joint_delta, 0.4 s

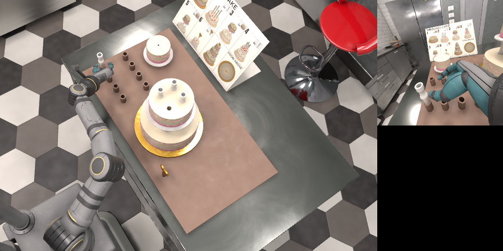R joints -15 60 69 83 56 -56 -23, 473 513 145, 27 78 -57, 94 -33 0, 21, tips 13 16 105, 13 63 106, 6 36 62. Torso joints 537. Base. Camera 201 -299 1570, 27 28 -92, 83 -55 8

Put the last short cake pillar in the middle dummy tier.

R460529481453487505499501t500500500i500500500m500500500 B500500500
